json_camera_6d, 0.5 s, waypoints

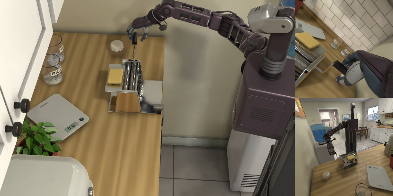R -45 -258 1797, -19 66 73, -98 -17 -10, 34, tips 12 17 104, 17 63 106, 3 63 106, -10 63 102, -23 65 92. Camera 1335, 2 -68 -73
{"arm": {"position": [-0.045, -0.258, 1.797], "rotation": [-0.059, 0.732, -0.678, -0.981, -0.169, -0.097], "gripper": 0.034, "thumb": [0.012, 0.017, 0.104], "index": [0.017, 0.063, 0.106], "middle": [0.003, 0.063, 0.106], "ring": [-0.010, 0.063, 0.102], "little": [-0.023, 0.065, 0.092]}}

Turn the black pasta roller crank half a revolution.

{"arm": {"position": [0.011, -0.247, 1.805], "rotation": [-0.059, 0.732, -0.679, -0.987, -0.144, -0.070], "gripper": 0.033, "thumb": [0.013, 0.016, 0.104], "index": [0.017, 0.062, 0.105], "middle": [0.004, 0.062, 0.105], "ring": [-0.010, 0.063, 0.102], "little": [-0.023, 0.066, 0.092]}}
